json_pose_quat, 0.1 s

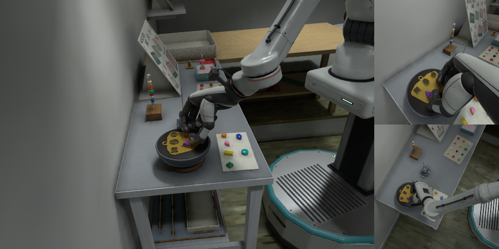R 767 82 80, 52 12 -85, 12 -99 -7, 8, tips 25 44 154, 26 85 152, 9 61 105, -14 57 94, -30 56 84. Base. Camera 961 699 540, -25 -80 -54, -94 34 -7
{"arm": {"position": [0.767, 0.082, 0.080], "rotation": [0.050, -0.960, -0.048, -0.272], "gripper": 0.008, "thumb": [0.025, 0.044, 0.154], "index": [0.026, 0.085, 0.152], "middle": [0.009, 0.061, 0.105], "ring": [-0.014, 0.057, 0.094], "little": [-0.030, 0.056, 0.084]}, "base": [0.000, 0.000, 0.000]}

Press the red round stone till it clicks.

{"arm": {"position": [0.765, 0.085, 0.066], "rotation": [0.057, -0.961, -0.046, -0.267], "gripper": 0.013, "thumb": [0.025, 0.043, 0.154], "index": [0.023, 0.094, 0.161], "middle": [0.008, 0.062, 0.105]}}
